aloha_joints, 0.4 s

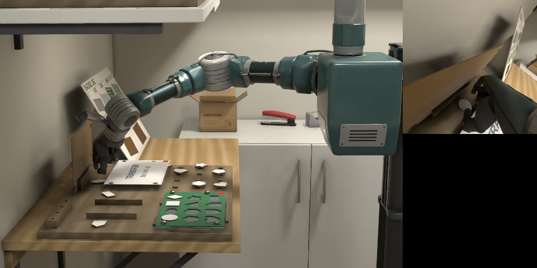R joints 90 30 -105 73 55 -83 122, 696 -199 48, 17 7 -98, 38 -93 0, 22, tips 16 21 106, 17 73 107, 6 43 75, -11 40 66, -21 39 60. Torso joints 713. Base. Camera 332 1579 571, 4 -97 -23, -100 -4 -1
[1.563, 0.522, -1.824, 1.281, 0.967, -1.448, 2.130, 0.23, 0.016, 0.021, 0.106, 0.017, 0.073, 0.107, 0.006, 0.043, 0.075, -0.011, 0.040, 0.066, -0.021, 0.039, 0.060, 0.713, 0.000, 0.000, 0.000]

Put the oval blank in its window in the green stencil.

[1.549, 0.505, -1.826, 1.260, 0.958, -1.448, 2.148, 0.17, 0.017, 0.026, 0.105, 0.018, 0.068, 0.106, 0.006, 0.043, 0.073, -0.010, 0.040, 0.064, -0.021, 0.038, 0.059, 0.713, 0.000, 0.000, 0.000]
